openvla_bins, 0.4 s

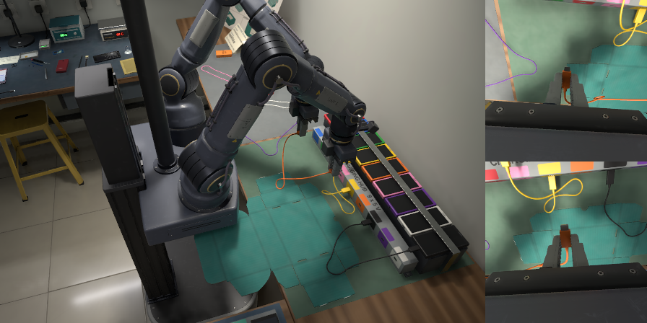R 266 22 1123, 1 70 71, 29 68 -68, 15. L 191 -100 1247, 1 70 71, 28 68 -68, 12. Base. Camera 998, -2 -70 -71

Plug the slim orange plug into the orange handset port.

127 128 128 128 128 128 0 128 128 128 128 128 128 0 146 94 128
